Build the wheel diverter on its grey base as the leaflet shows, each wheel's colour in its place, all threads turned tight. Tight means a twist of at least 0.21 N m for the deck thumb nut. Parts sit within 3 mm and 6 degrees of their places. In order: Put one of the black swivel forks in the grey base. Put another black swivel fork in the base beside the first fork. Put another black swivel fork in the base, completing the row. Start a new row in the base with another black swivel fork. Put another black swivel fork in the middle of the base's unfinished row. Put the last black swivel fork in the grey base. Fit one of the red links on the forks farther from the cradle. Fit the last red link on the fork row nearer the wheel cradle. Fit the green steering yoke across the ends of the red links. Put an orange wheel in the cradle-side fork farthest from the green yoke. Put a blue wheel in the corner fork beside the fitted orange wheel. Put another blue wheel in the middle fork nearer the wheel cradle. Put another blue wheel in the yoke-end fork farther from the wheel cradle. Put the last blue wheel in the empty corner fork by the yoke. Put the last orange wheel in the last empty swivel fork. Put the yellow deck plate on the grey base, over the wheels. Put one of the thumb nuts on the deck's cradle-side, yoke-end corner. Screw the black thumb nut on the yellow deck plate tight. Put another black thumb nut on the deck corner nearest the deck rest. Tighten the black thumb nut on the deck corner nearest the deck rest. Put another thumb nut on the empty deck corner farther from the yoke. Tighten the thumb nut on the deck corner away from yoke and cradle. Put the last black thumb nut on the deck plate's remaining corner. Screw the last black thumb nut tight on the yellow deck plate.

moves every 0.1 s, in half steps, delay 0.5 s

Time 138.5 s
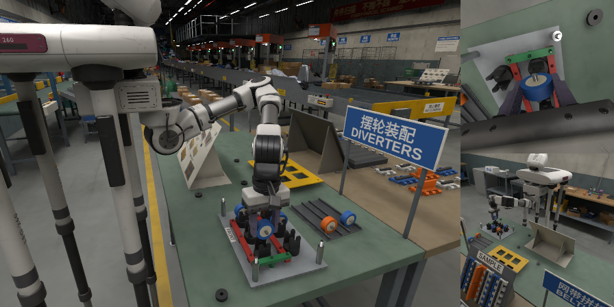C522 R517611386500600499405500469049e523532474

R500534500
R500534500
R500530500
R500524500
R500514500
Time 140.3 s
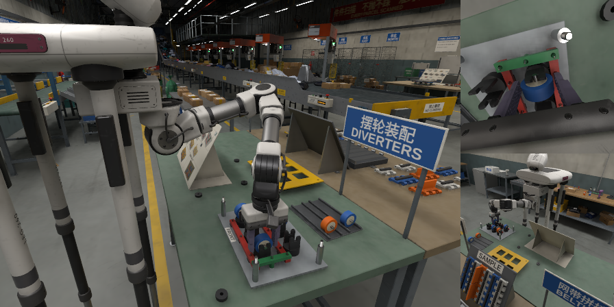C522 R517623386499600501405500470058e526538472

R610468554500498500500
R620492559
R624500560502498500500
R624502562502496498500
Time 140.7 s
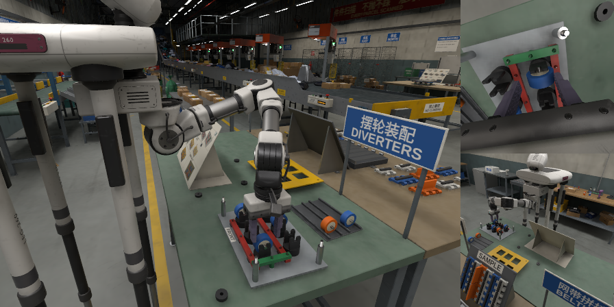C522 R522612389500600501405500470058e522533476

R623502563
R623502563500498498500
R622502561500498500500
R620504559500496500503
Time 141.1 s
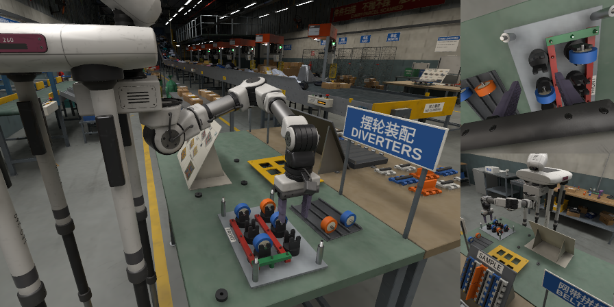C522 R545607400499600500405499469061e519534484

R616506555
R597518549502498498500
R571538533
R542548518
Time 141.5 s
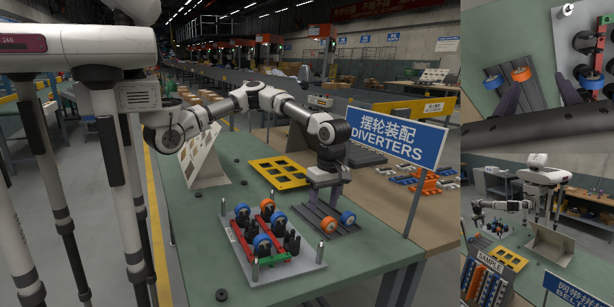C522 R573607414499600500406499466061e519538486

R519544506
R504528502
R500512498
hold
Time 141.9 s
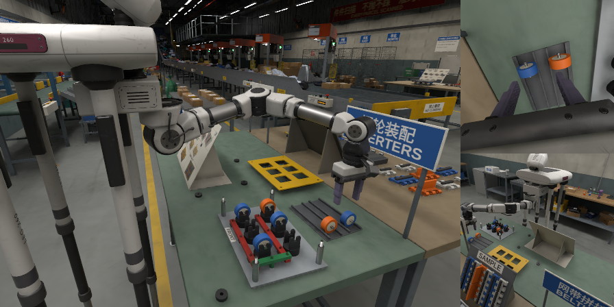C522 R590611422499600500406499465064e523544482

hold
hold
R500520500500496500500
R500540500498492500500
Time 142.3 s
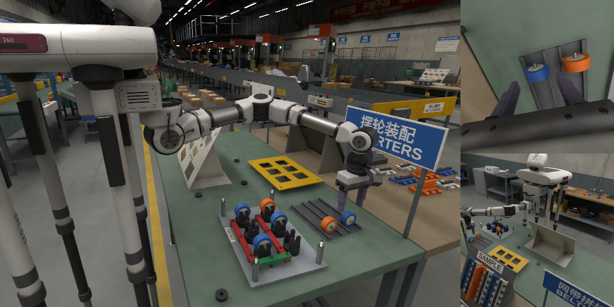C522 R592617423500600500406500465064e524547481

R500552500
R500548500
R500540498
R500532500500500500460
R500518500500500498460
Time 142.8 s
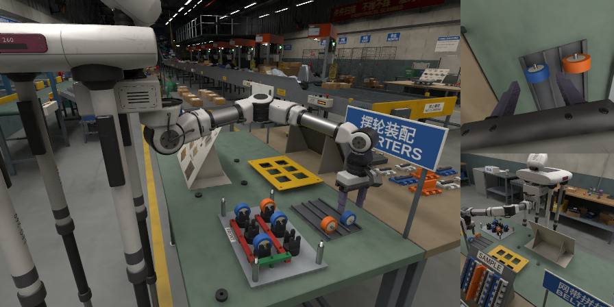C522 R592619423500600500407500463064e524549481

R500506500500500498460
hold
hold
R500500500500500502460
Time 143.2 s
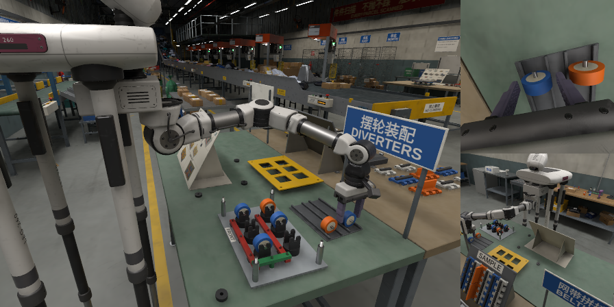C522 R592629423500600500408500462064e525554481

R500500500500500502490
R500500500500500500490
R500500500500500500490
hold
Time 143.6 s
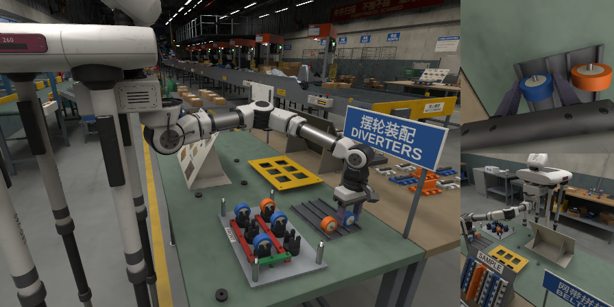C522 R592630423501600500408500462049e525554481

hold
hold
hold
R500468500
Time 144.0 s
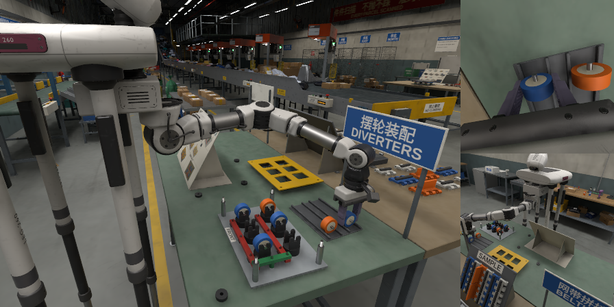C522 R592630423500600500408500462049e525554481

R498434498
R493396495
R479384488
R447402471500502500500
R413440452500504500500
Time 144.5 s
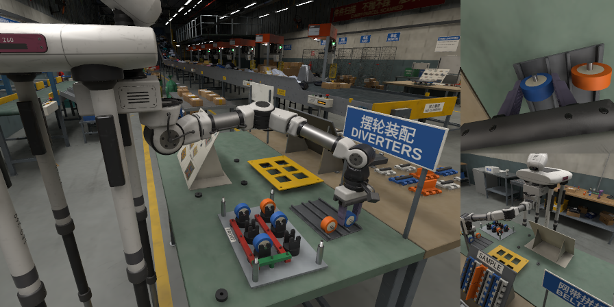C522 R592628423500600500408500462049e525553481

R392474438500504500500
R383490433500504500500
R379498431498506500500
R381500433498506500500
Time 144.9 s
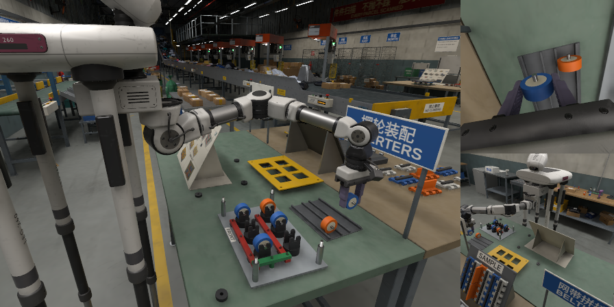C522 R587608420500600500407500462049e522542483

R385502435498506502500
R392504438500506502500
R411516448
R434526462498502500500
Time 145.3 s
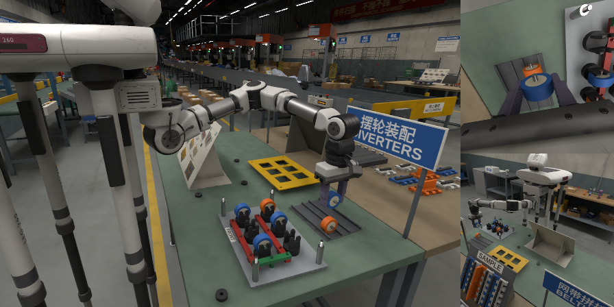C522 R564604408501600500406501466049e519535485

R464534479498502500500
R485530491
R496520498
hold
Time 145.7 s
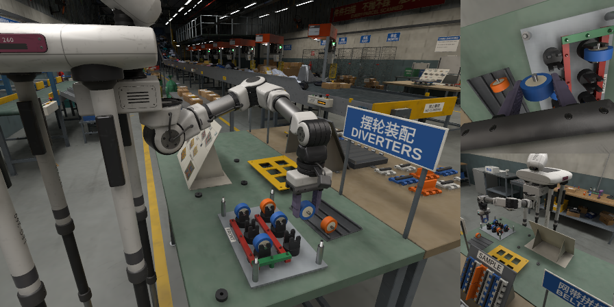C522 R543605396501600500405501469049e519532482

hold
hold
R502514500502500500500
R504528500
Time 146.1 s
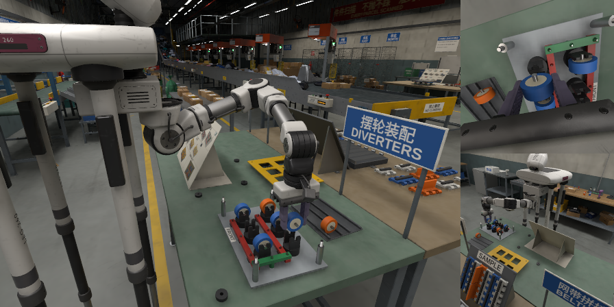C522 R538611393501600499405501470049e521534480

R504540500502502502500
R502540500
R498538500
R498532500
R500518500
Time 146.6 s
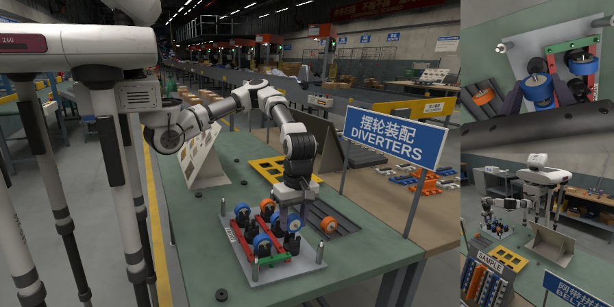C522 R538613393501600500405501470049e522536479

R500506500
R500500500
hold
hold
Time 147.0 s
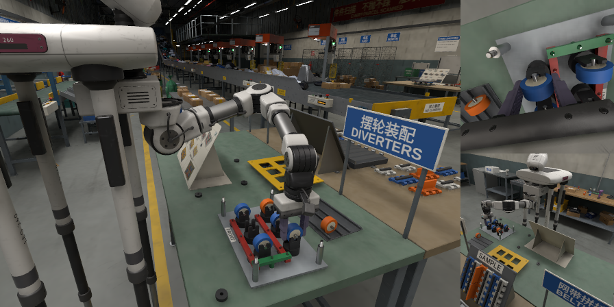C522 R539621393500600501404501471049e523540478

R500500500500500500510
hold
hold
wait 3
R502484500
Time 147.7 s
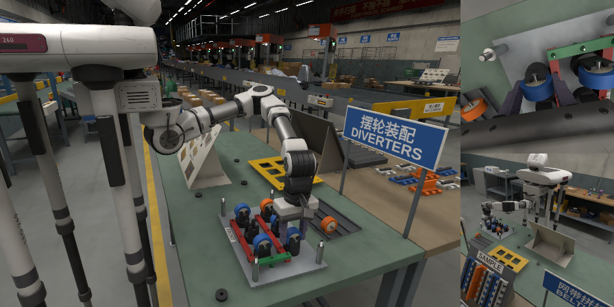C522 R539623393500600501404501471049e524540478

R502458502
R521434514500498500500
R551424533500496500500
R583440552500494500503
R603468567500492500500
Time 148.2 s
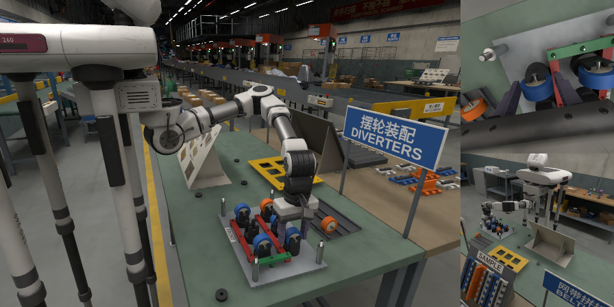C522 R539622393500600501404501471059e523540478

R609494572500492500504
R609506570500492500500
R592522560500494500500
R564540542
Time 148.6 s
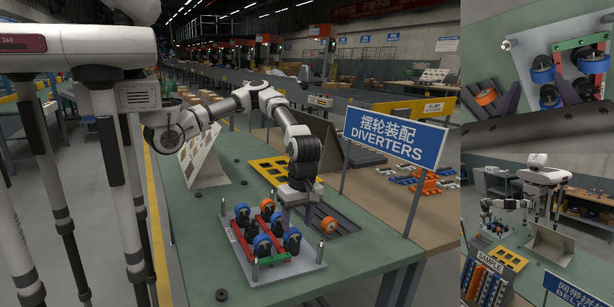C522 R545609397501600500405501469059e520534483

R537550525
R517544508
R504528502
R500512500
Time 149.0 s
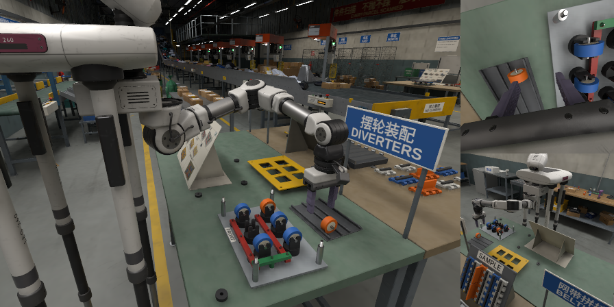C522 R567608411500600500407500464063e519538486

hold
R500500500500498500500
hold
hold
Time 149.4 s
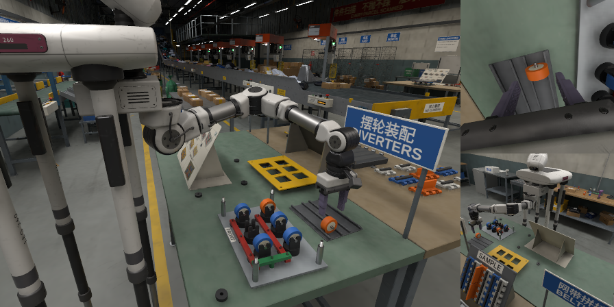C522 R574616415500600500407500463063e520543486

R500518500
R498538500
R498550500500498500500
R498548500
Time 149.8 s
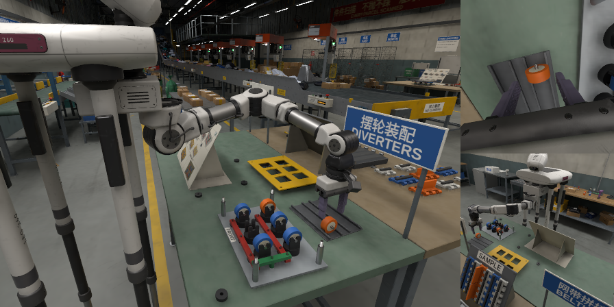C522 R574617415500600500407500462063e520543486

R500540500
R500530500500500500460
R500516500500500500460
R500506500500500500460
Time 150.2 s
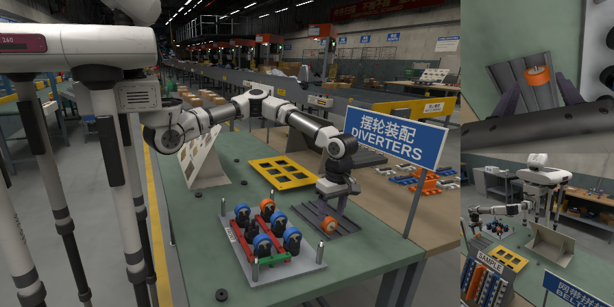C522 R574622415500600500407500462063e521546486

hold
R500500500500500500460
R500500500500500500490
R500500500500500500490
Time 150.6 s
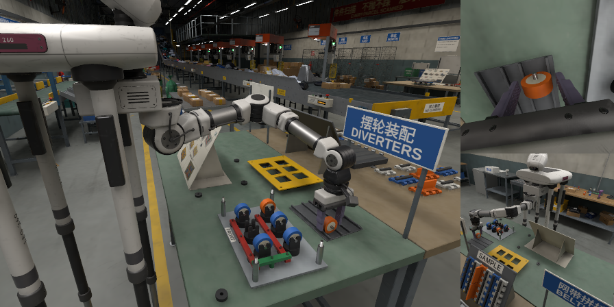C522 R574629416500600500408500461063e522549486

R500500500500500500490
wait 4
R500468500
R498432500
R492394499
R475384494500502500500
R437404488500504500500
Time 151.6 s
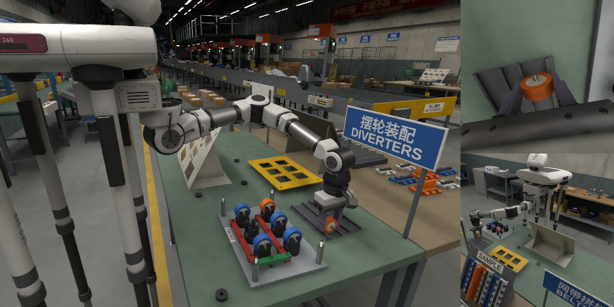C522 R574630416500600500408500461049e522549486

R396442482500504500500
R372474480500504500500
R363490479498506502500e471482529
R361500477498506502500
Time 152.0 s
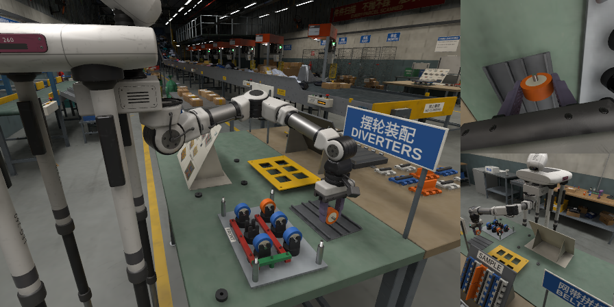C522 R572612415501600500408500462049e519540487

R361502477498506502500e486508521
R365500477498506502500e495520515
R373502478498504502500e502518504
R398516482500504502500
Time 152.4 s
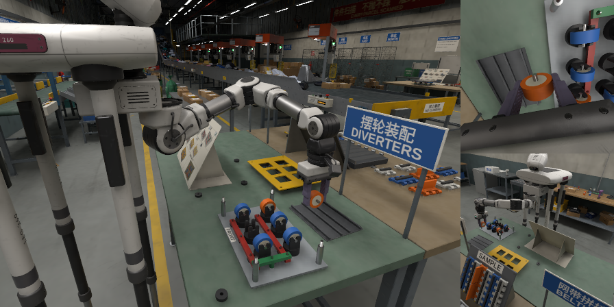C522 R552604412502600500406501465049e512532493

R422528487
R455534492498502502500
R480532496
R496520498
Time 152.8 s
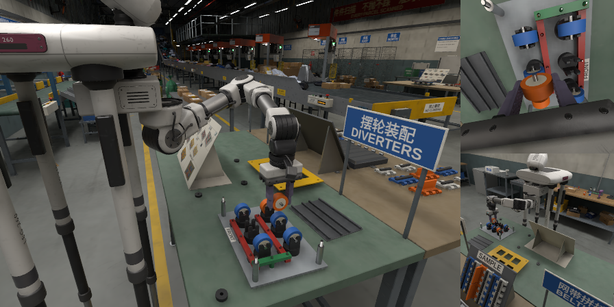C522 R524604408501600499405501469049e510533496

hold
hold
hold
R500510500502500500500
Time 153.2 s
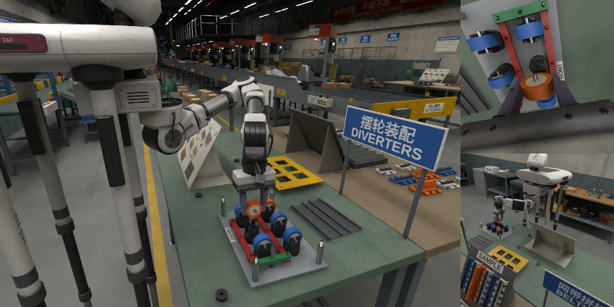C522 R511609406500600499405500470049e512535495

R500520500504500500500
R500530500
R500532500
R500534500
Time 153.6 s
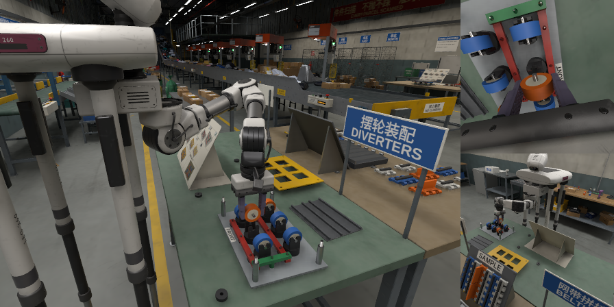C522 R511611406500600499405500470049e512535495

R500532500
R500528500
R500522500
R500514500
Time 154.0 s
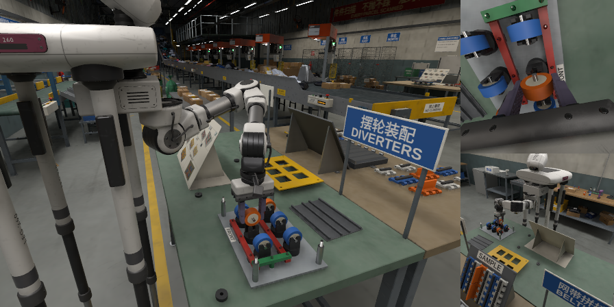C522 R511616406500600501405500470049e514537493

hold
hold
R500500500
hold
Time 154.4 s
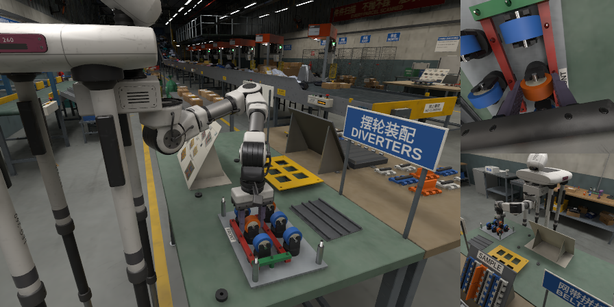C522 R511623406500600501405500470049e516540492

hold
hold
R500500500500500500510
hold
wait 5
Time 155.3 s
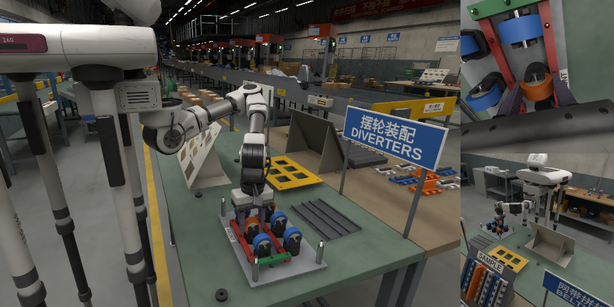C522 R511622406500600501405500470049e516540492

R502480500
R504456500500502500532
R526436498500508500500
R554428497500518500540
R567446512500528502540
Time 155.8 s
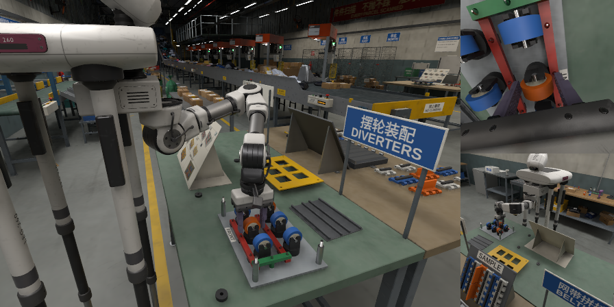C522 R511622406500600501405500470059e516540492

R562476534500534502540
R545498550500530500527
R529502551500522498500
R517500547500518500500
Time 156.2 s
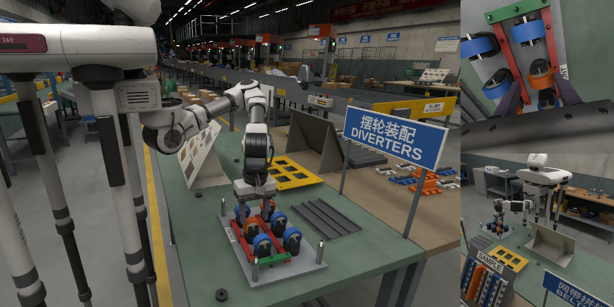C522 R516611405501600500403501476068e513535493

R510500543500516500500
R510502543500514500500
R510502543502514500500
R510500543502514500500
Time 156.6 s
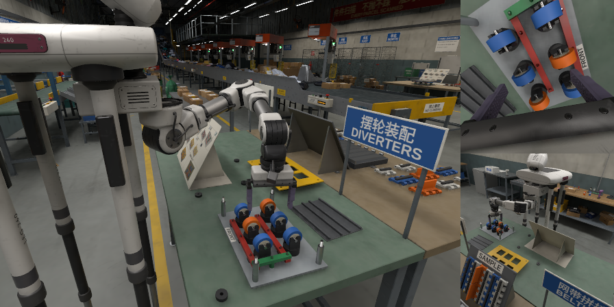C522 R526608413500600500400500496110e508537501

R510500541500514500500
R510500541500514500500
R510500543500514500500e468516527
R510500543500516500500
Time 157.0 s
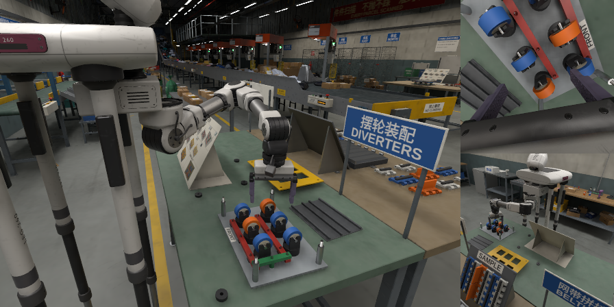C522 R528608422500600500400500507110e501538507

R510500543500514500500
R510500541500514500500
R510500541500514500500
R510500541500514500500
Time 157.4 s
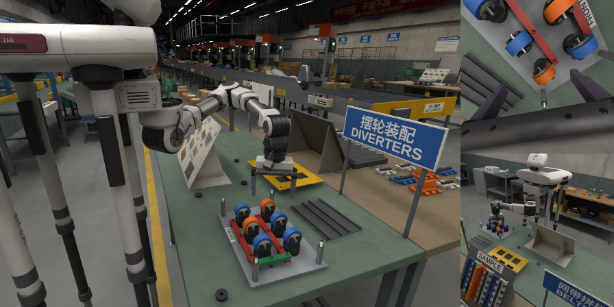C522 R530608430500600500401500517110e495540513

R510500543500514500500
R508500543502516500500
R508500543502516500500
R510502541500514500500
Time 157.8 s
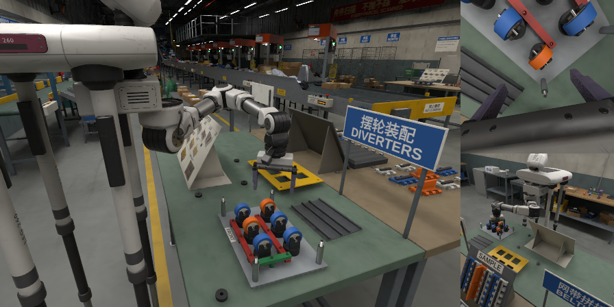C522 R532608439500600500404500527110e488542518

R512502541500514500500
R510500543500514500500
R510500543500514500500
R510500543500514500500
